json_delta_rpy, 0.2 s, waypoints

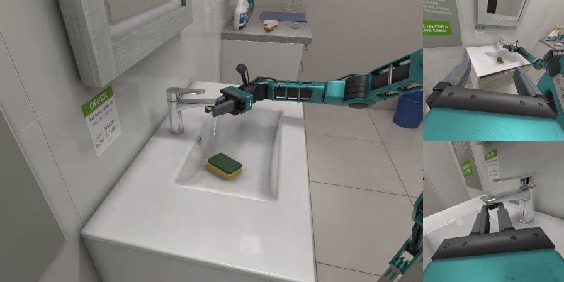R 363 -651 899, 99 17 0, 17 -99 0, 22. L 312 64 1191, 26 -93 -26, -96 -28 1, 94. Camera 729 -57 1275, -43 -70 -57, -85 52 0

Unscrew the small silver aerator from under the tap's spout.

{"right": {"position": {"x": 1.3, "y": 2.0, "z": 0.0}, "rotation": {"roll": 0.0, "pitch": 0.0, "yaw": -3.0}, "grip": 0.00}, "left": {"position": {"x": 0.1, "y": 0.3, "z": -0.1}}}
